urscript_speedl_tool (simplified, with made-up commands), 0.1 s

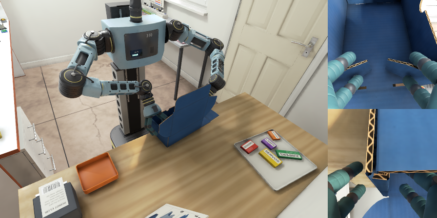R 16 668 602, 40 72 -57, 82 0 57, 48, tips 18 -33 131, 19 31 131, -19 33 131, -19 -33 131. L 177 674 743, -61 70 -38, -54 -1 84, 70, tips 19 43 131, 19 -43 131, -19 -36 131, -19 38 130. Base. Camera 1513, 4 66 75, 100 -5 0

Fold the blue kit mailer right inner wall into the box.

right: speedl(in_tool([-0.081, 0.008, -0.103, -0.10, 0.98, -0.04]), a=5)
right: rq_move(189)
right: set_thumb([0.000, 0.090, -0.020])
right: set_index([0.000, -0.140, -0.040])
right: set_middle([0.000, -0.140, -0.030])
right: set_ring([0.000, 0.130, -0.030])
left: speedl(in_tool([0.002, 0.003, -0.001, 0.00, 0.00, 0.00]), a=5)
left: rq_move(101)
left: set_thumb([0.000, 0.000, 0.000])
left: set_index([0.000, 0.000, 0.000])
left: set_middle([0.000, 0.000, 0.000])
left: set_ring([0.000, 0.000, 0.000])
set_base([0.000, 0.000, 0.00])
